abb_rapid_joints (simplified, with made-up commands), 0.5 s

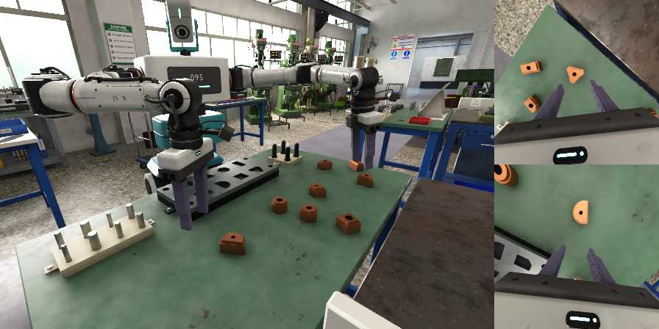R joints 87 37 -89 80 89 -90 11, 537 -220 892, -2 0 -100, 54 -84 -1, 57. L joints 95 35 -101 58 -91 85 -99, 616 343 910, 7 13 -99, 85 -53 -1, 66. Torso joints 341. Base. Camera 966 -387 1184, -75 55 -36, 60 80 -2
T_ROB_R: MoveAbsJ [87.5,36.9,-88.7,80.2,88.8,-90.3,10.9], v10, fine, tool0;
T_ROB_R: g_MoveTo 56.7;
T_ROB_L: MoveAbsJ [95.4,35.4,-100.8,58.2,-90.5,84.8,-99.2], v10, fine, tool0;
T_ROB_L: g_MoveTo 66.1;
Set_torso [340.5];
Set_base [0.0,0.0,0.0];

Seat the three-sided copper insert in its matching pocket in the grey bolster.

T_ROB_R: MoveAbsJ [86.7,18.1,-87.8,52.0,87.0,-89.0,-8.7], v300, fine, tool0;
T_ROB_L: MoveAbsJ [92.0,32.0,-101.5,48.5,-92.0,81.9,-97.8], v100, fine, tool0;
